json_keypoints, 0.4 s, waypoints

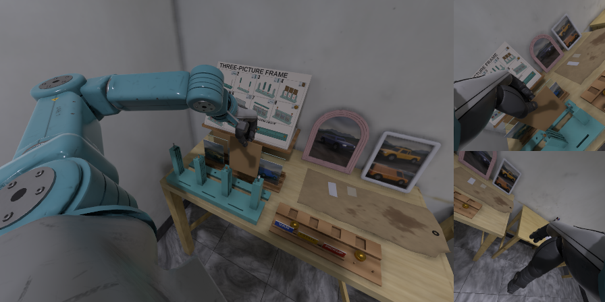R 396 -334 283, 0 0 -100, 100 0 0, 96, tips 15 -12 123, 21 106 124, 4 106 125. L 428 358 291, 10 -1 -100, -97 -21 -10, 0, tips 17 -43 122, 21 -56 124, 5 -54 122. Base. Head 51 39. Camera 119 66 605, 49 60 -63, 77 -64 0
{"right": {"points": [395.7, -334.1, 402.8, 337.7, -334.1, 282.8, 453.7, -334.0, 282.8], "thumb": [15.1, -12.0, 123.1], "index": [21.2, 105.6, 124.2], "middle": [4.1, 106.3, 125.3]}, "left": {"points": [416.3, 359.4, 410.1, 418.5, 356.2, 289.8, 437.9, 360.4, 291.7], "thumb": [17.2, -42.9, 122.0], "index": [21.0, -55.8, 124.0], "middle": [4.8, -53.5, 121.9]}, "base": [0.0, 0.0, 0.000], "head": [0.883, 0.688]}

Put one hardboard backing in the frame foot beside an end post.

{"right": {"points": [395.5, -333.8, 402.8, 337.5, -333.8, 282.8, 453.5, -333.8, 282.7], "thumb": [15.0, -12.0, 123.1], "index": [21.2, 105.6, 124.3], "middle": [4.0, 106.3, 125.3]}, "left": {"points": [415.7, 360.0, 330.1, 417.8, 356.6, 209.7, 437.3, 360.6, 211.6], "thumb": [18.6, -56.3, 116.0], "index": [20.5, -47.6, 120.8], "middle": [5.1, -47.9, 118.9]}, "base": [-0.1, 0.0, 0.000]}
